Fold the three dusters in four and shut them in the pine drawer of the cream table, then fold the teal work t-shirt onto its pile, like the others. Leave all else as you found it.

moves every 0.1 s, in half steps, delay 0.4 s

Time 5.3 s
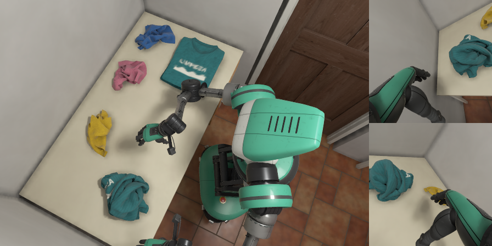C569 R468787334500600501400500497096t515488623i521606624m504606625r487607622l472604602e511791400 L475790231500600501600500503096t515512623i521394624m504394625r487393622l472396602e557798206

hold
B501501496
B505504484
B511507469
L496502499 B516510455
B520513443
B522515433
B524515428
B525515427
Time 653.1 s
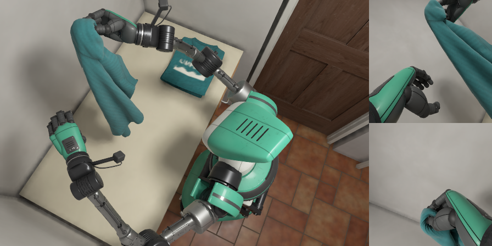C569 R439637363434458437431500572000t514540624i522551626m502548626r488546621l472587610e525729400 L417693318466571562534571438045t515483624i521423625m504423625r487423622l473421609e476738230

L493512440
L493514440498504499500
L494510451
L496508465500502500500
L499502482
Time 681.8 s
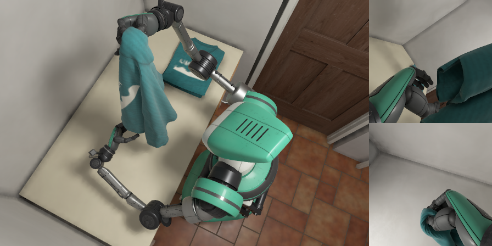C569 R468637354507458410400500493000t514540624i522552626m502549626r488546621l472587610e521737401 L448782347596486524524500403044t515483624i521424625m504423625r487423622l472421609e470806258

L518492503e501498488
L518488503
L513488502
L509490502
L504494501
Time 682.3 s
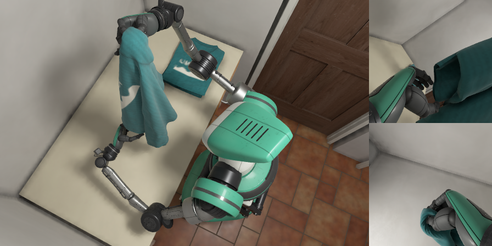C569 R468637354507458410400500493000t514540624i522552626m502549626r488546621l472587610e521737401 L453781348596486524524500403044t515483624i521424625m504423625r487423622l472421609e472807256

hold
hold
hold
hold
hold
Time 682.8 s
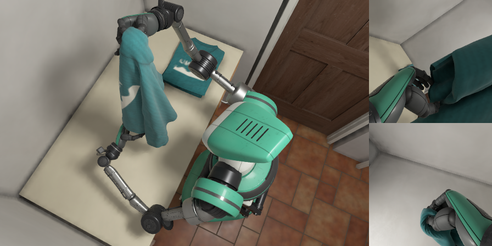C569 R468637354507458410400500493000t514540624i522552626m502549626r488546621l472587610e521737401 L456779349596486524524500403044t515483624i521424625m504423625r487423622l472421609e472807254

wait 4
L499502502t500506500i500494500m500494500r500495500l500494500
L499508502t500511500i500488500m500489500r500489500l500489500
L499512504t500512500i500488500m500489500r500488500l501491500
L499514504
L501512506l500498499
L502508507
L506504509
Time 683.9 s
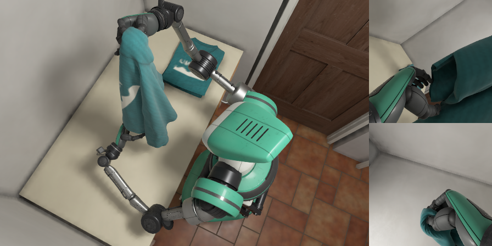C569 R468637354507458410400500493000t514540624i522552626m502549626r488546621l472587610e521737401 L455780349596486524524500403060t515490624i521415626m504415625r487415622l472411609e472807254

L510500510
L513498510
L513498510
L508498506
L504494501
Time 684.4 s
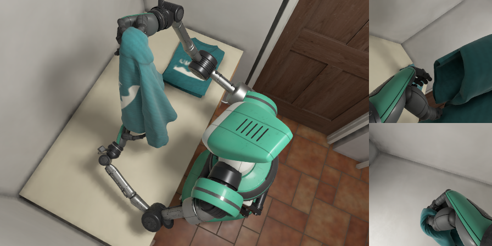C569 R468637354507458410400500493000t514540624i522552626m502549626r488546621l472587610e521737401 L456783351596486524524500403070t515496624i521411625m504411625r487410622l473412609e472808256

L501488498
L500482500
L500482500
L500486500
hold
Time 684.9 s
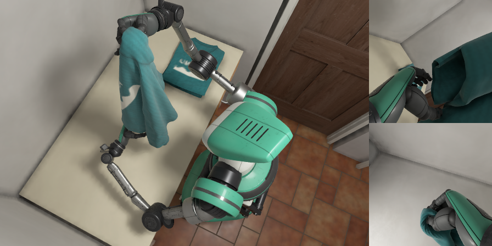C569 R468637354507458410400500493000t514540624i522552626m502549626r488546621l472587610e521737401 L458782353596486524524500403070t515496624i521411625m504411625r487410622l473412609e473808256

hold
hold
hold
hold
hold
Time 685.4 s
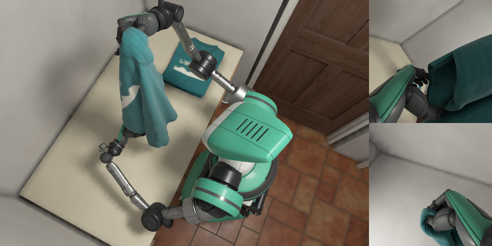C569 R468637354507458410400500493000t514540624i522552626m502549626r488546621l472587610e521737401 L458778353596486524524500403070t515496624i521411625m504411625r487410622l473412609e472807256

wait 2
Lt500497500i500502500m500502500r500501500l499499500
L501498498t500494500i500505500m500505500r500504500l499502500
Lt500494500m500505500
Lt500495500i500505500m500505500r500504500l500503499
Lt500495500i500505500m500505500r500504500l500503499
Lt500495500i500505500m500505500r500505500l500504500
Lt500496500i500505500m500505500r500505500l500506500
Lt500496500i500505500m500505500r500505500l500506500
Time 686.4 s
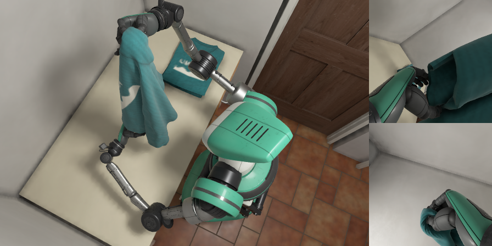C569 R468637354507458410400500493000t514540624i522552626m502549626r488546621l472587610e521737401 L458778352596486524524500403061t515491624i521415625m504415625r487413622l472414610e472807256

Lt500496500i500505500m500505500r500505500l500505500
Lt500496500i500505500m500505500r500505500l500506500
Lt500496500i500505500m500505500r500506500l500505500
Lt500496500i500505500m500505500r500506500l500505500
Lt500496500i500505500m500505500r500506500l500505500
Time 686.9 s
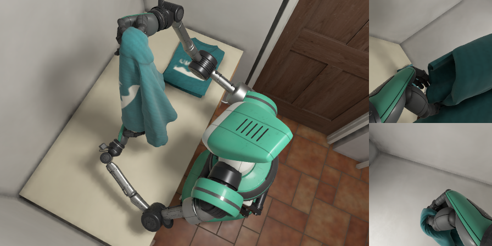C569 R468637354507458410400500493000t514540624i522552626m502549626r488546621l472587610e521737401 L458778352596486524524500403047t515484624i521423625m504423625r487420622l472422609e472807256

Lt500496500i500505500m500505500r500506500l500505500
Lt500496500i500505500m500505500r500506500l500505500
Lt500496500i500505500m500505500r500506500l500505500
Lt500496500i500505500m500505500r500506500l500505500
Lt499496500i500505500m500505500r500506500l500505500
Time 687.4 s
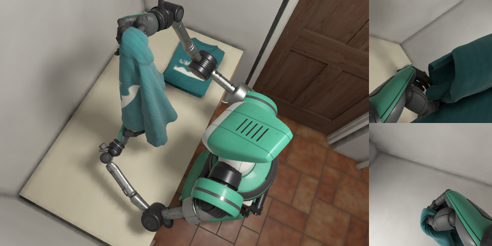C569 R468637354507458410400500493000t514540624i522552626m502549626r488546621l472587610e521737401 L458778352596486524524500403033t515478624i521431625m504431625r487429622l472430609e472807256

Lt499496500i500505500m500505500r500506500l500505500
Lt500495500i500506500m500505500r500506499l500505500
Lt500495500i500506500m500505500r500506499l500505500
Lt500495500i500506500m500505500r500506500l500505500
Lt500495500i500506500m500505500l501505500
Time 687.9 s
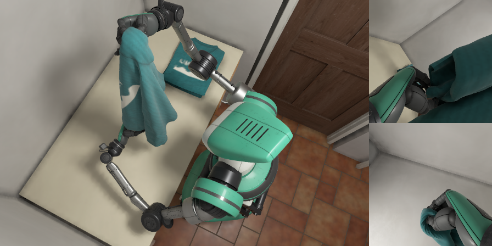C569 R468637354507458410400500493000t514540624i522552626m502549626r488546621l472587610e521737401 L458778352596486524524500403019t515473624i521439626m504439625r487439622l472438609e472807256

Lt500495500i500506499m500505500r500505500l501505500
Lt500495500i500506498m500505500r500505500l500505500
Lt500494500m500505500l500503500
Lt500495499i500502499m500503499
Lt501484495i499508497m500506497
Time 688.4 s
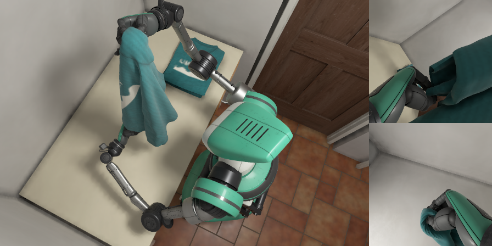C569 R468637354507458410400500493000t514540624i522552626m502549626r488546621l472587610e521737401 L458778352596486524524500403005t515466624i521446626m504446625r487448622l472446609e472807256

Lt503470487i498516493m501510494
Lt505460478i498523489m501513492
hold
Lt504462479i495521489
L501498498i497522489m499510494
hold
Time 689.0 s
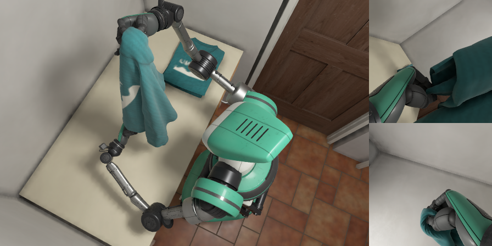C569 R468637354507458410400500493000t514540624i522552626m502549626r488546621l472587610e521737401 L458778352596486524524500403000t516464625i522450626m504450627r487453622l472451609e472807256

L501498498
Lt505464480
L501498498
Li497524488
L501496498
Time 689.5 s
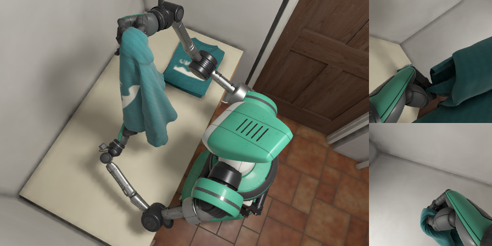C569 R468637354507458410400500493000t514540624i522552626m502549626r488546621l472587610e521737401 L458778352596486524524500403000t515460624i521449626m503453624r487453622l472451609e472807256

hold
hold
L501498498499500502500
hold
Lm503509495
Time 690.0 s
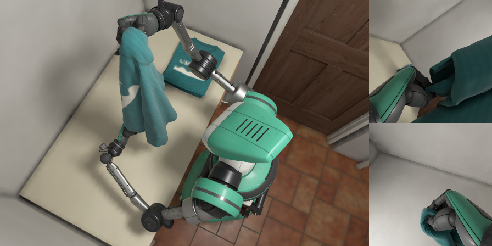C569 R468637354507458410400500493000t514540624i522552626m502549626r488546621l472587610e521737401 L458778352596486524524500403000t515458624i522448626m502453624r487453622l472451609e472807256

hold
hold
hold
L500500500
hold
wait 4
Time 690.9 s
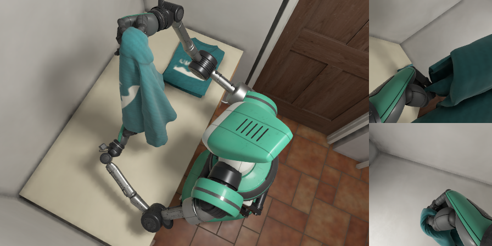C569 R468637354507458410400500493000t514540624i522552626m502549626r488546621l472587610e521737401 L458778352596487524524500403000t515456623i523447626m502453625r487453622l472451609e472807255

hold
hold
Lt505468482
hold
hold
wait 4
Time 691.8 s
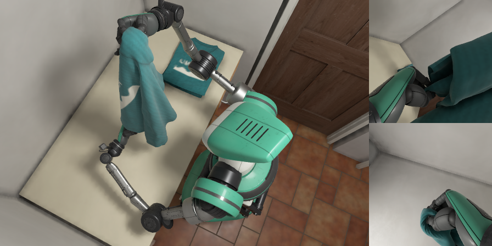C569 R468637354507458410400500493000t514540624i522552626m502549626r488546621l472587610e521737401 L458778352596487524524500403000t515456623i523447626m502453625r487453622l472451609e472807255

hold
hold
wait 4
Li495526488m503510495
hold
Lt504468482
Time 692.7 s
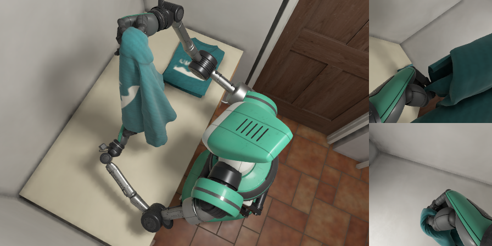C569 R468637354507458410400500493000t514540624i522552626m502549626r488546621l472587610e521737401 L458778352596487524524500403000t516455623i523447626m502453625r487453622l472451609e472807255

Li495526487
Lm503510494
Lt505467481
hold
hold
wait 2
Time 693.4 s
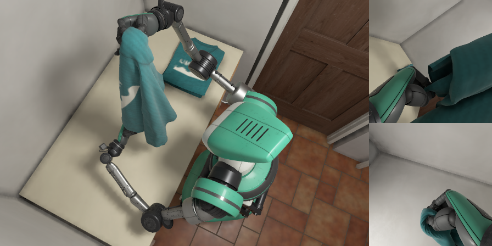C569 R468637354507458410400500493000t514540624i522552626m502549626r488546621l472587610e521737401 L458778352596487524524500403000t515455623i523447627m503453625r487453622l472451609e472807255

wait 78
R508502509501504498500 L485496494499496504500
R517510518504510498500e514508531 L466490485497492510500
R524518528507516500500e524512548 L446484475494486515500
R528524536510518500500e529516552 L434480468491482518500
R531526538511518498500e526520545 L429476465492480521500
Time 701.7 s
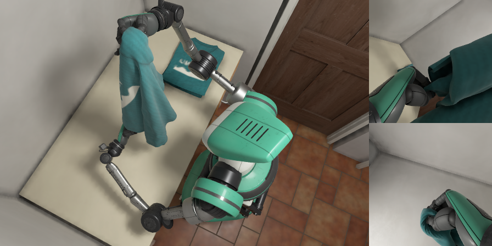C569 R468637354507458410400500493000t514540624i522552626m502549626r488546621l472587610e521737401 L458778352596487524524500403000t516454623i523446627m503453625r487453622l472451609e472807255

R528528539510520497500e526520542 L434474465492480521500
R527526538511520498500e532518541 L437472468490480523500
R528528536511520498500 L440470470489480522500e487454480
R527530538510520500500 L446468472490480520500
R528528536510520500500 L452462471493480522500
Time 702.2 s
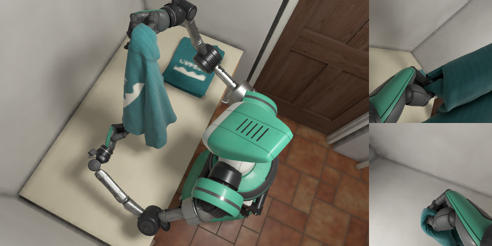C569 R474642362494464407400501507000t514540624i522552626m502549626r488546621l472587610e527741412 L444774346593502537537499407000t516454623i523446627m503453625r487453622l472451609e468800252

R521534536510516497500 L458470473492480524500
R519530534510512497500 L458464476492482527500
R515532536510510497500 L458460479493484530500
R515534536508510496500 L462456481493484530500
R517536538508508496500 L466454482493484530500
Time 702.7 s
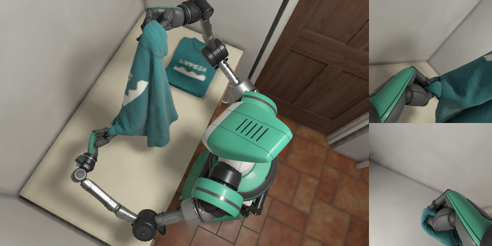C569 R479649371477471407403500524000t514540624i522552626m502549626r488546621l472587610e536747423 L429768339584521551552500414000t516454623i523446627m503453625r487453622l472451609e465789247

R515536536507508498500 L469452482493484530500
R514536535507510498500 L469450482493484530500
R512538534508510496500 L470448483493484530500
R511538536508510496500 L472446484493486530500
R511538536508510496500 L476446485494486531500
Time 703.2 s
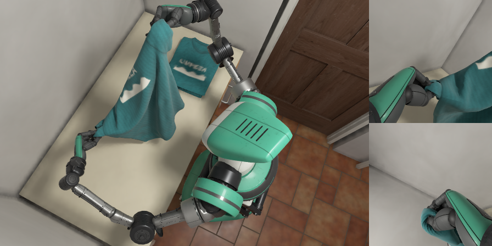C569 R483660382465480409407501536000t514540624i522552626m502549626r488547621l472587610e543752430 L416757333565546561564510424000t516454623i523446627m503453625r487453622l472451609e463780246

R509538534508510496500 L479444484494484531500e503464490
R510538533508508496500 L483444482494484528500
R512540531508508496500 L487442480494484528500
R509542532508510496500 L488446479493484530500
R507542530508508496500 L490444480494484531500
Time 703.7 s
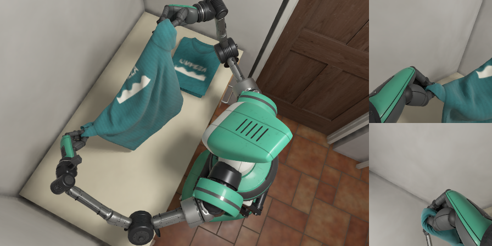C569 R486671392456487411411501545000t514540624i522552626m502549626r488546621l472587610e551759435 L408744328541565565570524432000t516454623i523446627m503453625r487453622l472451609e462771245

R510540530507506498500 L496440482494484531500
R510540530507506498500 L499440482493484530500
R508542529508506496500 L496442482493484530500
R505544526506504495500 L496440482493486530500
R504544525506504495500 L494438481493486530500
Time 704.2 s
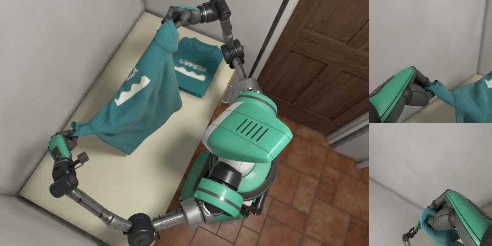C569 R488682400448495415415501552000t514540624i522552626m502549626r488546621l472587610e560766438 L403730323512575564570539441000t516454623i523446627m503453625r487453622l472451609e463763243

R505544526508506496500 L498434483493484530500
R508544526506506495500 L501434486496484529500
R509536522505504496500 L503450490495488524500
R503524512504502498500 L500464493495492516500e504484498
R498512506 L496482495498494509500e505488496
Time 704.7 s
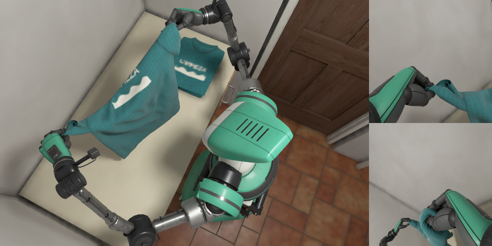C569 R489693407444501417417501556000t514540624i522552626m502549626r488546621l472587610e569773440 L401717318485579560566553447000t516453623i523446627m503453625r487453622l472451609e464756242

hold
L500500497500500500500
hold
L503498500
hold
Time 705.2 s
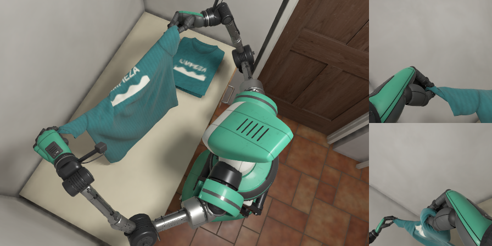C569 R490702413441507419419500559000t514540624i522552626m502549626r488546621l472587610e574778440 L399703315463576553560563451000t516453623i523446627m503454625r487453622l472451609e465751242

hold
hold
hold
hold
hold
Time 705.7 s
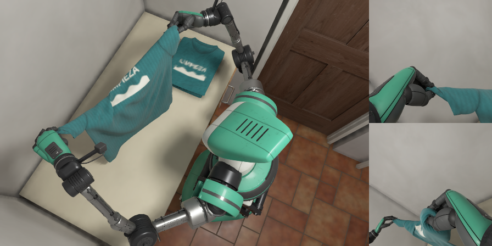C569 R490702413441507419419500559000t514540624i522552626m502549626r488546621l472587610e574778440 L399703315462576553560563451000t516453623i523446627m503453625r487453622l472451609e465751242

hold
hold
hold
hold
hold
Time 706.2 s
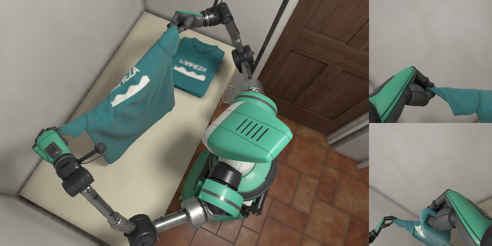C569 R490702413441507419419500559000t514540624i522552626m502549626r488546621l472587610e574778440 L399703315463576553560563451000t516453623i523446627m503453625r487453622l472451609e465751242

hold
hold
hold
hold
hold
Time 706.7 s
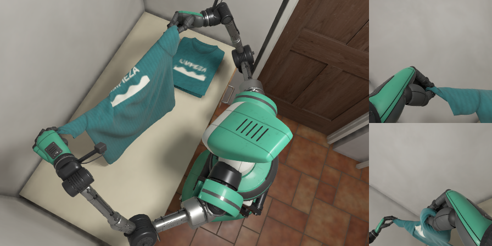C569 R490702413441507419419500559000t514540624i522552626m502549626r488547621l472587610e574778440 L399703315463576553560563451000t516453623i523446627m503453625r487453622l472451609e465751242

hold
hold
hold
hold
hold
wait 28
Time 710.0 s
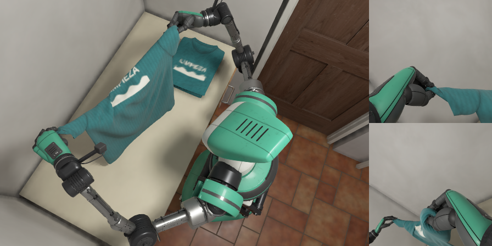C569 R490702413441507419419500559000t514540624i522552626m502549626r488546621l472587610e574778440 L399703315463576553560563451000t516453623i523445627m503453625r487453622l472451609e465751242

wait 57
R497516498501502498500 L503488502500498503500
R494534495 L508474506501496506500
R489552492504502498500 L514458511501494508500
R486562489505502496500 L518448513500492510500
R484568485506502495500 L519444514502492511500
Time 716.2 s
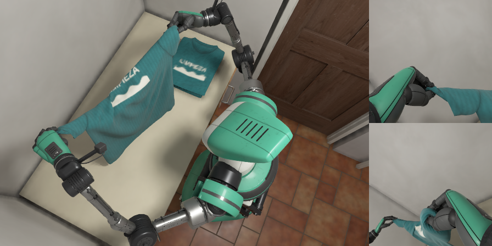C569 R490702413441507419419500559000t514540624i522552626m502549626r488546621l472587610e574778440 L399703315463576553560563451000t516453623i523445627m503453625r487453622l472451609e465751242

R482570484506502495500 L519444514500490513500
R480568480506502495500 L519448512500490513500
R478566479506502495500 L520452513502490511500
R478564476506502495500 L519456512502492511500
R478562476505502496500 L519458514502492511500
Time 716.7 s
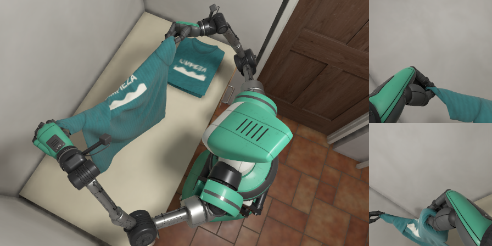C569 R487716411440511421421500561000t514540624i522552626m502549626r488546621l472587610e579785439 L402693317454573551558568455000t516453623i523445627m503453625r487453622l472451609e465745245

R478560476505502496500 L518462513502490511500
R476558475506502495500 L519466514502490511500
R474556471 L519468514501492508500
R473556470502502497500 L518470513502494504500e509476512
R472554467502502497500 L518470513502492504500
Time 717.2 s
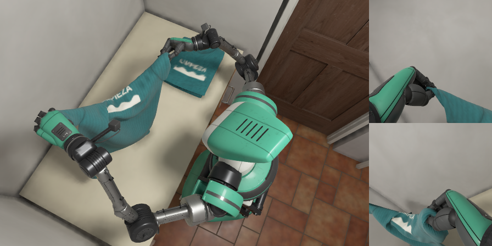C569 R481734405439518423422500562000t514540624i522552626m502549626r488547621l472587610e582793436 L407680321443567547554574460000t516453623i523445627m503453625r487453622l472451609e466739250

R474552465505502496500 L519470512502492504500t504470482
R472552461505502496500 L519472514502494504500
R470552460 L518474513503494502500
R467550458502502497500 L518476513502492504500
R465548456502502497500 L518478513502492504500
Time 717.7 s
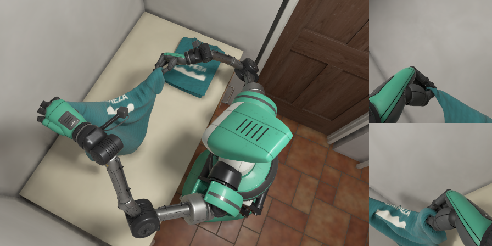C569 R474749398438522425423500564000t514540624i522552626m502549626r488547621l472587610e583798434 L410673324436563544552578464000t516453622i523445627m503454625r487453622l472451609e468733254

R466546452504502498500 L519480514502492504500
R464544451504502498500 L519482514503492502500
R463542450504502495500 L520482513502494504500
R463540450 L518486513502494504500
R470532457504500498500 L514490511500494503500
